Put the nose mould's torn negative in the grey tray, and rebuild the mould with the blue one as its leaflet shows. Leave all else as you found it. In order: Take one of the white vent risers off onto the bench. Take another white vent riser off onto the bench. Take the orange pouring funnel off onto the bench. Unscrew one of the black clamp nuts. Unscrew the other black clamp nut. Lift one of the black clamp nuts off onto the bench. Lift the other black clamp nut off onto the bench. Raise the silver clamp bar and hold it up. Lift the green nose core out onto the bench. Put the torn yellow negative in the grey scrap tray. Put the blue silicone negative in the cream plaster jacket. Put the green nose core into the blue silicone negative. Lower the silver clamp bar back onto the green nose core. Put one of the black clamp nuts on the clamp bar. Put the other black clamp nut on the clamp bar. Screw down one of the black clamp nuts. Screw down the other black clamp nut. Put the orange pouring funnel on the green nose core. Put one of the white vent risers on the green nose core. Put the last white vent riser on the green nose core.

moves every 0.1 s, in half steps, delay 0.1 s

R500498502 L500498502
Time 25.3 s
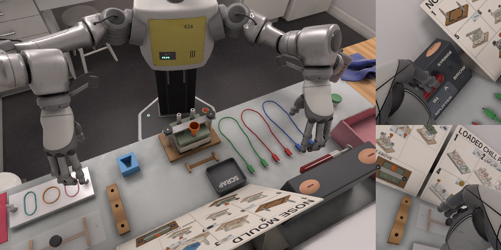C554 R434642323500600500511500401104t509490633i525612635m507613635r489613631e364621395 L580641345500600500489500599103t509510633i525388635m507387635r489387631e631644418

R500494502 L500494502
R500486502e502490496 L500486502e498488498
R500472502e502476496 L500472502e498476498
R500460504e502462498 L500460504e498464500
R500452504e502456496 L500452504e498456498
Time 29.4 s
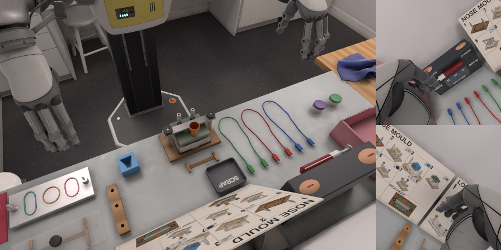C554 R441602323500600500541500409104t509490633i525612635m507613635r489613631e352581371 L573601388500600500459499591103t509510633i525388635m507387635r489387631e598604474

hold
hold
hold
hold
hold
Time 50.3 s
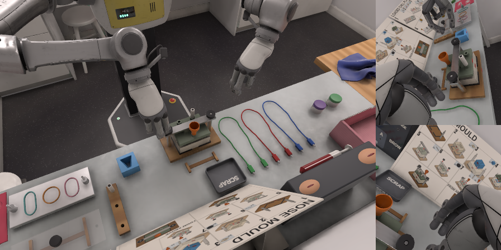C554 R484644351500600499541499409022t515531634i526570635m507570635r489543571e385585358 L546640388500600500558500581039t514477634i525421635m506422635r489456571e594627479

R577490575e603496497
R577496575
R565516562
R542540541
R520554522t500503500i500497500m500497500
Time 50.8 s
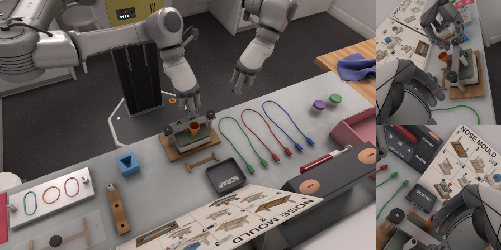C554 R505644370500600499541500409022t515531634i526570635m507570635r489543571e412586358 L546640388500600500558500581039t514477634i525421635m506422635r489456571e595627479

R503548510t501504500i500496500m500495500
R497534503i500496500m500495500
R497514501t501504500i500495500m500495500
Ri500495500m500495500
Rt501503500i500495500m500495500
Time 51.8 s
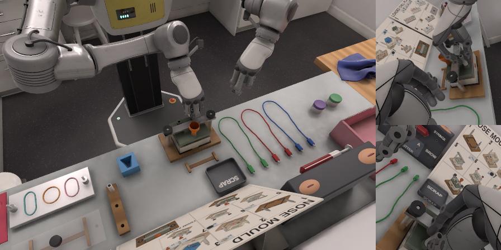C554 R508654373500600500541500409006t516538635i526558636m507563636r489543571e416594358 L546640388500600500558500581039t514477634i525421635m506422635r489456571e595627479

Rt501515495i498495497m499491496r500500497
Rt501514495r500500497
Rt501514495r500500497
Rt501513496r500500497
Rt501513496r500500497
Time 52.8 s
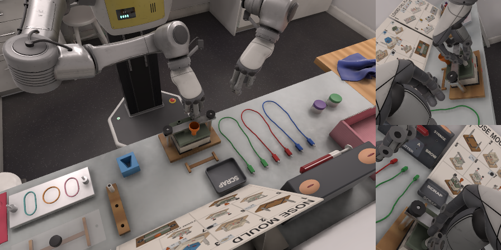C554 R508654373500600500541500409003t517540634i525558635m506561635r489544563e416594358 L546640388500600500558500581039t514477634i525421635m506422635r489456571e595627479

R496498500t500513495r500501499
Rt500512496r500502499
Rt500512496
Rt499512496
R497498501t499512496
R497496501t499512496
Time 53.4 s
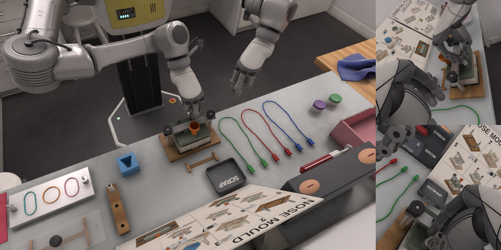C554 R507654373500600500541500409003t517540634i525558635m506561635r489547560e416594358 L546640388500600500558500581039t514477634i525421635m506422635r489456571e595627479

R497494501t499512496
R497492501t499512496
R497490501t499512496
R497486501t499512496
R497482501t499512496e501486498
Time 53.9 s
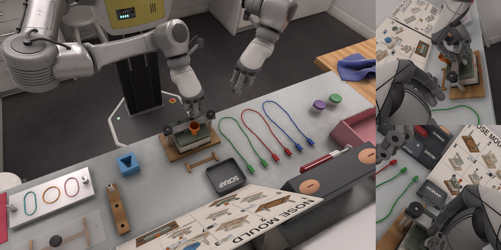C554 R507653373500600500541500409003t517540634i525558635m506561635r489547560e416593358 L546640388500600500558500581039t514477634i525421635m506422635r489456571e595627479

R497480501t498512496e499482497
R497486501t498512496
Rt498512496
Rt498512496
Rt498512496m500493497
R496496500t498511496
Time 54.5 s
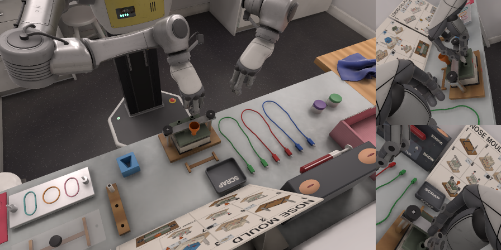C554 R507650373500600500541500409003t517540634i525558635m506561635r489547560e416590358 L546640388500600500558500581039t514477634i525421635m506422635r489456571e594627479

R494480500t497510497i499496499m500494498
R489462494t497509497
R474454471t497508497i499497499
R455456447t497508498m500495498
R440472431t497508498
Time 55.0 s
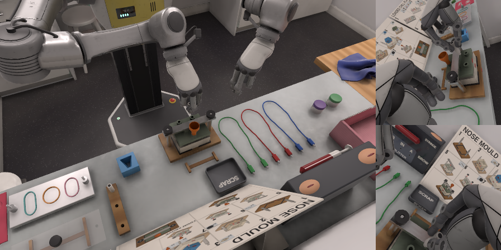C554 R504642368500600499541500409004t517540634i525558635m506561636r489547560e412586358 L546640388500600500558500581039t514477634i525421635m506422635r489456571e594627479

R432492424t497509497e411490499
R431504421t497510497
R432506419t497511496i499496499m500494497
R433506420t497511496
R431508421t497511496i499495498m500493497e428502512
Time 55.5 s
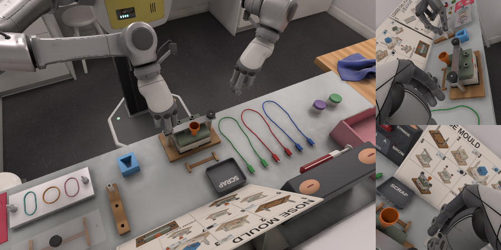C554 R487641348500600500542500409003t517540634i525558635m506561636r489547560e389584358 L546640388500600500558500581039t514477634i525421635m506422635r489456571e595627479

R431508421t496511496e433500514
R432508419t496511496e437500515
R432508419t496511496e445502516
R433506420t496511496i499496499e451500516
R433506422t496511496
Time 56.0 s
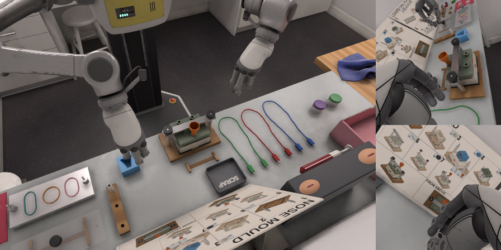C554 R469644326500600500542500409003t517540634i525558635m507561636r489547560e370584362 L546640388500600500558500581039t514477634i525421635m506422635r489456571e594627479

R433512422t496511497
R439530429t496511497
R446550438t496511496
R462570458t496511496
R479580477t496511496e503540497
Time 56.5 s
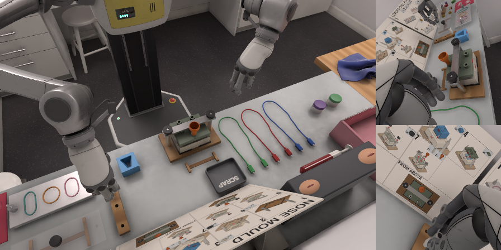C554 R453653307500600500541500409003t517540634i525558635m507561636r489547560e361587365 L546640388500600500558500581039t514477634i525421635m506422635r489456571e594627479

R492568493t496511496
R498546499t495511496
R499524504t495511497
Rt495511497
Rt495511497
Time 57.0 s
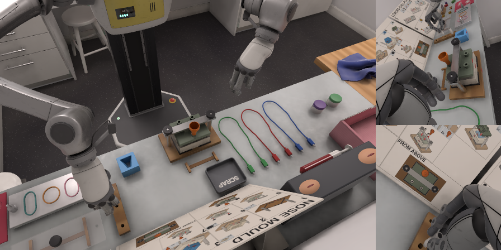C554 R451666305500600500542500409003t517540634i525558635m507561636r489547560e361594365 L546640388500600500558500581039t514477634i525421635m506422635r489456571e594627479

R501498503t495511496
Rt495511496
Rt495511496
R501498503t495511496
Rt495511496
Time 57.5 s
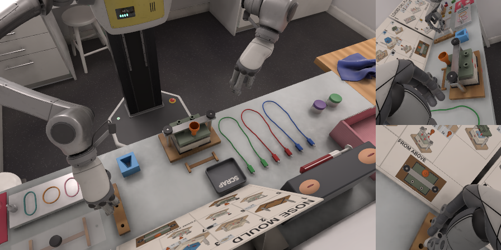C554 R451666305500600500541500409003t517540634i525558635m507561636r489547560e361595365 L546640388500600500558500581039t514477634i525421635m506422635r489456571e594627479

R501498503t495511496
Rt495511496
Rt495511496
Rt495511496i500497499
R499500502t495511496
R501508503t495511497
R501512503t495511497
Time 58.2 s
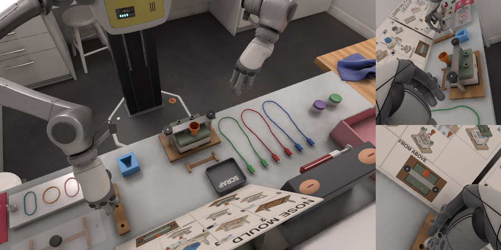C554 R452666305500600500541500409003t517540634i526558635m507561636r489547560e361595365 L546640388500600500558500581039t514477634i525421635m506422635r489456571e594627479

R499512502t495511497
R499512502t495511496
R499516504t495511496
R499516504t495511496
Rt495510496
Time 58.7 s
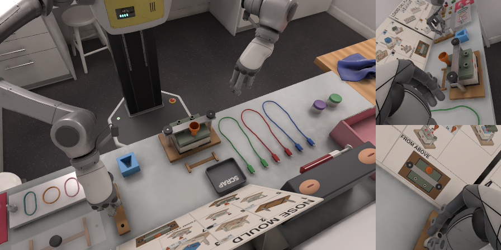C554 R452670305500600500541500409003t517540634i526558635m507561636r489547560e362598365 L546640388500600500558500581039t514477634i525421635m506422635r489456571e594627479

Rt495510496
Rt495510496
Rt495511497
Rt497505498i499499499m500496498
Rt500501500i500500501m500499500
Rt500499500i500501500m500501500
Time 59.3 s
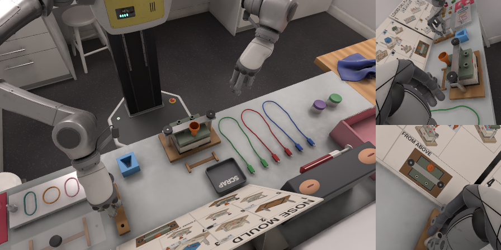C554 R452671305500600500541500409004t517540634i526558635m507561636r489547560e362598365 L546640388500600500558500581039t514477634i525421635m506422635r489456571e594627479

R499498502500498500500
Rt500499499i500501499m500501499
Rt500499500i500502500m500501500
Rt499495500i500506500m500506500
Rt499493500i500513500m500509500r500498505
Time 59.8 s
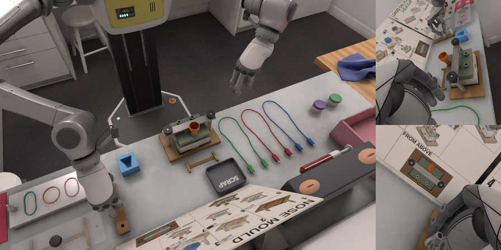C554 R452671305500600500542500409008t516537634i526560635m507563636r489547560e362598365 L546640388500600500558500581039t514477634i525421635m506422635r489456571e594627479

R499486502t499497500i500506500m500503499r500497507
R499466502t499496500i500505500m500503499r500497507
R504440506t499494500i500505500m500504500r500499506
R510416512t498490500i500509500m500508500
R526410527t498490500i500510500m500509500r500500503e515448495
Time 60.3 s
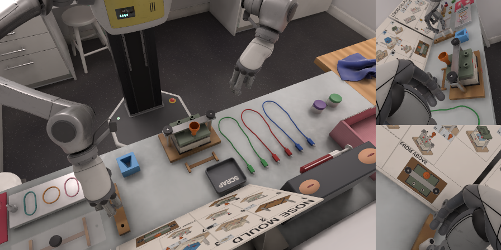C554 R452665305500600500542500409024t515531634i526570635m507571635r489544568e361595365 L546640387500600500558500581039t514477634i525421635m506422635r489456571e594627479

R547422545t499494500
R565442560t500498500
R576466571
R579480574
R581484575e571500479
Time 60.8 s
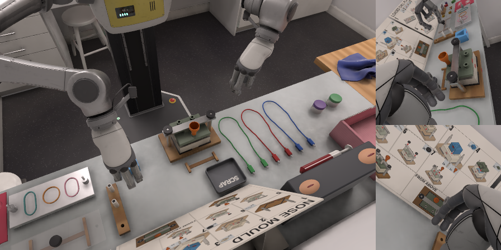C554 R468647319500600499542499409042t514522634i526580635m507579635r489544571e367586363 L546640388500600500558500581039t514477634i525421635m506422635r489456571e594626479

R581484576502502501500e575494481
R581484576e581496483
R581484576e582498485
R581484575
R581486576
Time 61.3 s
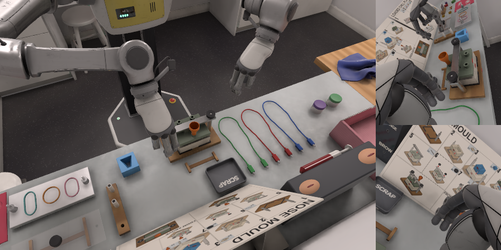C554 R490643339500600500541500409042t514522634i526580635m507580635r489544571e387586358 L546640388500600500558500581039t514477634i525421635m506422635r489456571e594627479

R581488576
R570504566e583504501
R550528548
R529542530t501504500i499497500m500497500
R510546514t501505500i499495500m500495500
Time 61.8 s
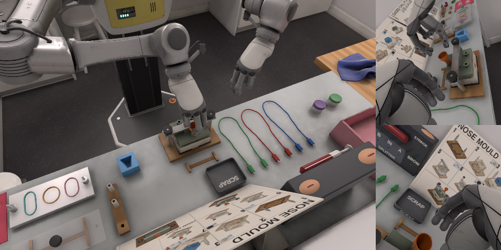C554 R508646355500600500541500409042t514522634i526580635m507579635r489544571e408587357 L546640388500600500558500581039t514477634i525421635m506422635r489456571e594627479

R499534504t501505500
Rt501504500i500496500m500495500
Rt501503500i500496500m500495500
Rt500500501i500496500m500495500
Rt500498500i500496500m500500501
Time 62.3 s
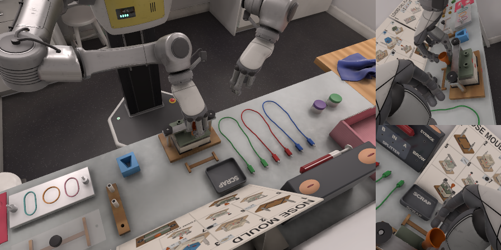C554 R509652356500600500541500409029t515528634i525573635m507572635r489544571e411592357 L546640388500600500558500581039t514477634i525421635m506422635r489456571e594627479

Ri500496500m500501500
Ri500495500
Rt501507499i500498500m500496499
Rt502521495i499492497m499489496r500500498
Rt503532489i498486494m499484493r500500497
Rt502525492i498488496m499487495r500500497
Rt502525492i498488496m500487495r500500497
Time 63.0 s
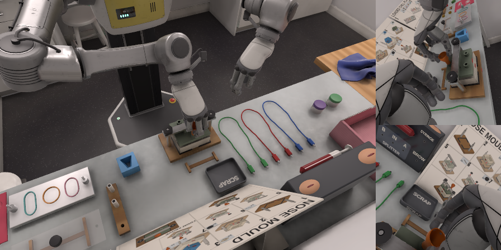C554 R509652356500600500541500409024t515529634i526568635m506571635r489544569e411592357 L546640388500600500558500581039t514477634i525421635m506422635r489456571e594627479

Rt502524492r500500497
Rt502524492r500500497
Rt502524492r500501497
Rt502524492r500501497
R496498500t501524492r500501497
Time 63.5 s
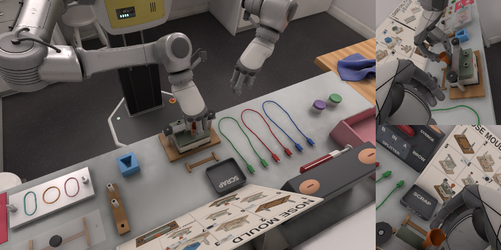C554 R509652356500600500541500409024t515530634i525568635m507571635r489544565e411592357 L546640388500600500558500581039t514477634i525421635m506422635r489456571e594627479

R494498500t501524492r500501497
Rt501524492
Rt502526491m500486494r500501499
Rt501526491r500501499
Rt501526491
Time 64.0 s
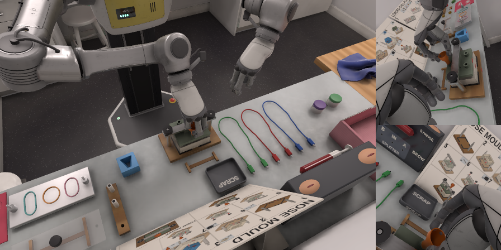C554 R508652356500600500541500409024t515530634i525568635m507571635r489546561e410592357 L546640388500600500558500581039t514477634i525421635m506422635r489456571e594627479

Rt501526491
R497496501t501526491
Rt501526491
R497494501t501526491
R497492501t501526491
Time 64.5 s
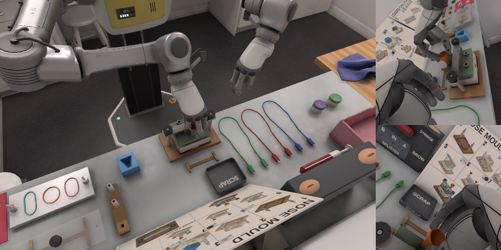C554 R508651356500600500541500409024t515530634i525568635m507571635r489546560e410592357 L546640388500600500558500581039t514477634i525421635m506422635r489456571e594627479

R497488501t501526491
R496486500t501526491
R496484501t501526491
R497482501t501526491
R499486502t501526491
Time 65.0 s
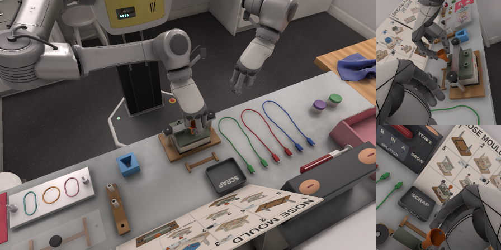C554 R508649356500600500541500409024t515530634i525568635m507571635r489546560e410590357 L546640388500600500558500581039t514477634i525421635m506422635r489456571e594627479

Rt501526491
R497498501t501526491
Rt501526491
R496494501t500523492i499489497m499487495
R494478498t500519495i499492498m499489497
R489462490t499516496i499493498m499491497
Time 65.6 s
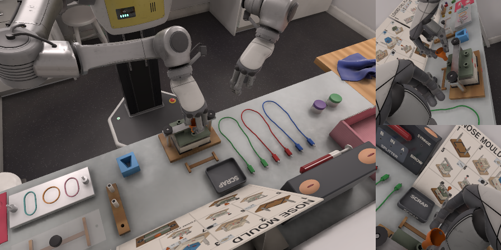C554 R508647356500600500541500409024t515530634i526568635m507571635r489546560e410589357 L546640388500600500558500581039t514477634i525421635m506422635r489456571e594627479

R471454468t499514496i499494498m499492497e470470500
R453456442t499512497i499495499e443468498
R438476426t499512497i499496499m500493497e430482500
R432496418t499511497
R429508414t499513497
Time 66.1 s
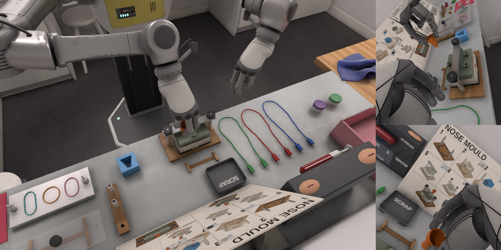C554 R500638345500600500541500409025t515529634i526569635m507571635r489546560e399583357 L546640388500600500558500581039t514477634i525421635m506422635r489456571e594627479

R430508412t499513497i499495499
R431508415t499513497e442506507
R431508415t499513497e446504508
R431508415t499512497e454502509
R431510415t499512497
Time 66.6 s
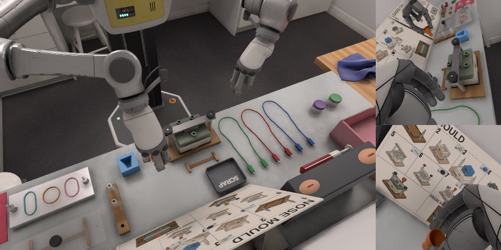C554 R482640321500600501541501409025t515529634i526569635m507571635r489546560e382584359 L546640388500600500558500581039t514477634i525421635m506422635r489456571e594626479

R433506416t499512497
R433510416t499512497
R435526421t499512497
R443546430t499512497i499496499
R458570451t499512497e496538499
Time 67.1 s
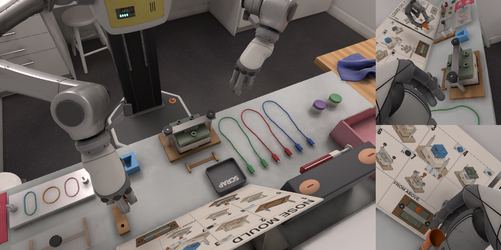C554 R464645299500600501542501409025t515529634i526569635m507571635r489546560e372586361 L546640388500600500558500581039t514477634i525421635m506422635r489456571e594627479

R476582472t499512497e506540496
R489572490t499512497
R498552499t499512497
R501522503t499512497
Rt499512497
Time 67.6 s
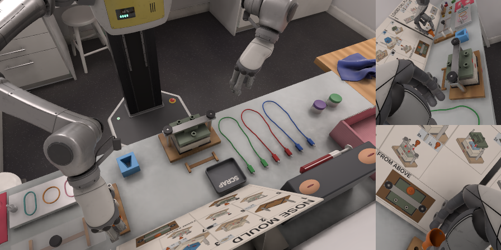C554 R458662290500600501541501409025t515529634i526569636m507571635r489546560e372595361 L546640387500600500558500581039t514477634i525421635m506422635r489456571e594627479

R501498504498500499500t498512497
Rt498512497
Rt498512497
Rt498512497
R499498502t498512497
Rt498512497
R501498503t498512497
Rt498512497
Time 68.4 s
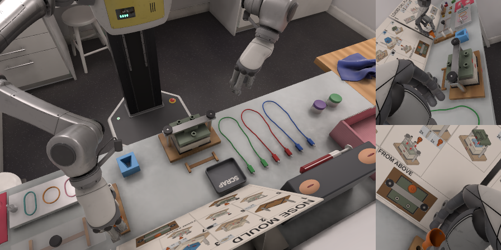C554 R458663291500600500541500409025t515529634i526569636m507571635r489546560e372596361 L546640388500600500558500581039t514477634i525421635m506422635r489456571e594627479

Rt498512497
Rt498512497
Rt498512497
R500502504t498512497
R502508505t498512497
R504512506t498512497
R502512505t498512497
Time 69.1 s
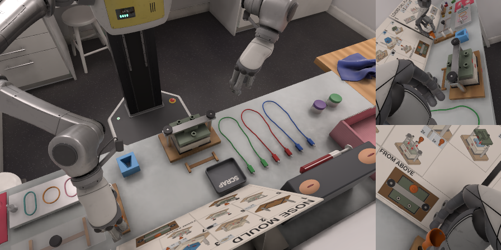C554 R458664291500600500541500409025t515529634i526569636m507571635r489546560e372596361 L546640388500600500558500581039t514477634i525421635m506422635r489456571e594627479

R499514504t498512497
R497518503t498512497
R499516502t498512497
R499508502t498512497
Rt498512497
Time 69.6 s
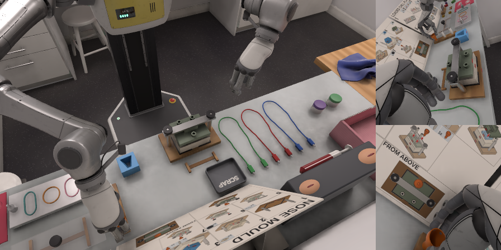C554 R459669291500600500541500409025t515529634i526569636m507571635r489546560e373599361 L546640388500600500558500581039t514477634i525421635m506422635r489456571e594627479

Rt498512497
Rt498512497
Rt499506499i500498499m500497499
R499498502t500499500i500499500m500499500
R499496502500498500500i500501500m500501500
